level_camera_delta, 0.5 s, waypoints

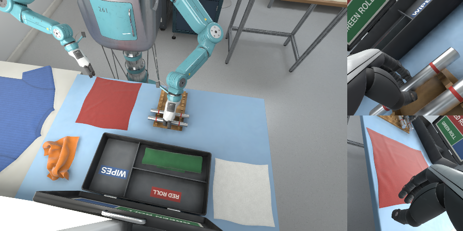R -437 776 671, 1 100 -2, 60 -2 -80, 24, tips 15 27 125, 21 66 125, 4 66 125. L 0 793 382, 0 100 0, 17 0 99, 14, tips 16 -32 124, 24 -61 125, 3 -62 125. Base. Camera 1683, 3 89 46, 100 -3 0

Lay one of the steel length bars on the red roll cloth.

R500500500500500500501t501500500i500500500m500500499 L501485500500500500486t503470487i497520491m501511495 B500500500
